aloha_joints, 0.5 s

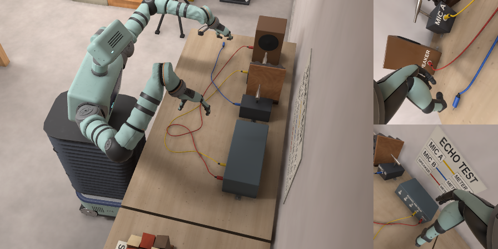R joints 120 73 -52 95 135 -130 96, 523 -220 345, 0 0 -100, 100 0 0, 81, tips 13 -10 103, 18 89 104, 3 90 105. L joints 45 96 -28 94 89 -60 19, 577 520 69, 11 36 -93, -98 21 -3, 13, tips 14 -22 91, 14 -58 92, 5 -37 62. Torso joints 152. Base. Camera 665 -1085 1387, -12 60 -79, 99 16 -3
[0.778, 1.677, -0.492, 1.637, 1.561, -1.056, 0.336, 0.16, 0.014, -0.022, 0.091, 0.014, -0.058, 0.092, 0.005, -0.037, 0.062, 2.095, 1.278, -0.916, 1.663, 2.348, -2.260, 1.676, 1.00, 0.013, -0.010, 0.103, 0.018, 0.089, 0.104, 0.003, 0.090, 0.105, 0.152, 0.000, 0.000, 0.000]

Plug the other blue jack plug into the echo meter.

[0.755, 1.632, -0.542, 1.613, 1.368, -1.100, 0.618, 0.16, 0.015, -0.022, 0.091, 0.014, -0.058, 0.091, 0.005, -0.036, 0.062, 2.095, 1.279, -0.916, 1.663, 2.349, -2.261, 1.676, 1.00, 0.013, -0.010, 0.103, 0.018, 0.089, 0.104, 0.003, 0.090, 0.105, 0.152, 0.000, 0.000, 0.000]
